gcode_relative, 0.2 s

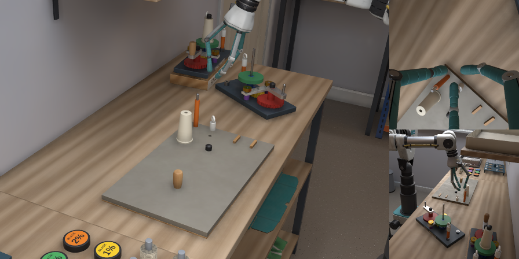R 615 -390 163, 29 12 -95, -94 -13 -30, 25, tips 0 -19 199, 16 9 200, -17 9 200. Base. Camera 60 949 746, 37 -80 -47, -89 -44 6

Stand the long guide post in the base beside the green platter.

G91 G1 X-2.8 Y34.7 Z-3.9 A0.9 B-0.8 C-0.4 S25.4
